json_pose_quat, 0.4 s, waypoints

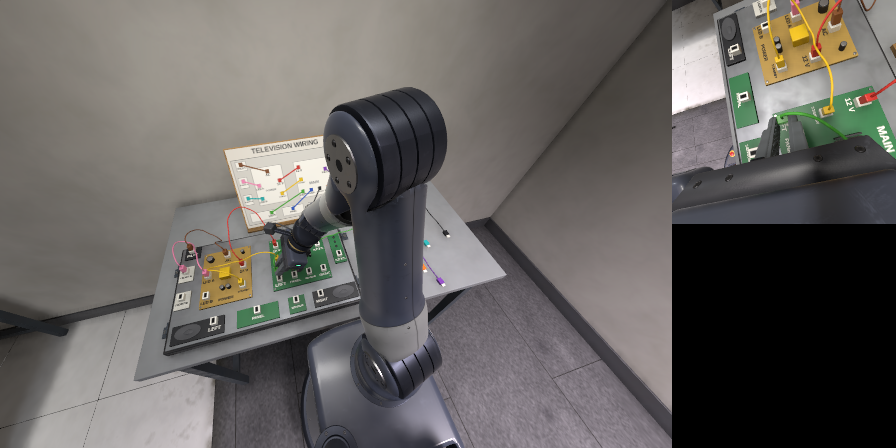R 363 215 124, -1 57 -82, 100 0 -1, 15. Base. Head -15 51. Camera 14 134 722, 61 -16 -78, -26 -97 0
{"arm": {"position": [0.363, 0.215, 0.124], "rotation": [0.213, -0.678, -0.673, -0.206], "gripper": 0.015}, "base": [0.000, 0.000, 0.000], "head": [-0.262, 0.889]}

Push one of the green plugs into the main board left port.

{"arm": {"position": [0.367, 0.219, 0.107], "rotation": [0.215, -0.677, -0.673, -0.209], "gripper": 0.000}, "head": [-0.261, 0.888]}
